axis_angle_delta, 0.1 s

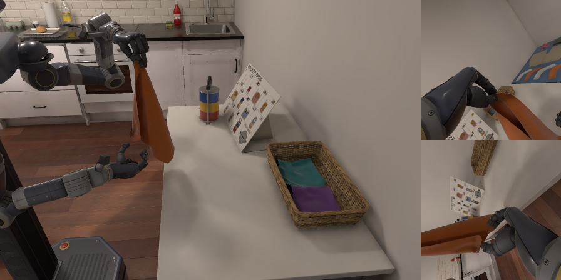R 436 -19 1014, 16 98 13, 81 -5 -59, 44, tips 15 17 124, 24 76 125, 6 76 125, -10 41 66, -21 39 60. L 479 95 1283, 46 -41 -79, -58 53 -62, 0, tips 15 -36 126, 22 -49 125, 8 -48 126, -10 -43 56, -22 -42 51. Base. Camera 635 -859 1604, 6 83 -55, 100 -7 0

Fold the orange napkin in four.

right position: 0.1 0.4 0.2; rotation: 0.73 0.69 0.00 5.5; gripper: 4.2; thumb: 0.0 0.1 0.0; index: 0.0 -0.1 0.0; middle: 0.1 0.0 0.0; ring: 0.0 -0.1 0.0; little: 0.1 0.0 -0.1
left position: 0.0 0.0 0.0; gripper: 0.0; thumb: 0.3 -2.7 -1.0; index: -0.2 1.2 -0.5; middle: -0.3 1.0 -0.6; ring: 0.0 0.0 0.0; little: 0.0 0.0 0.0
base: 0.0 0.0 0.0
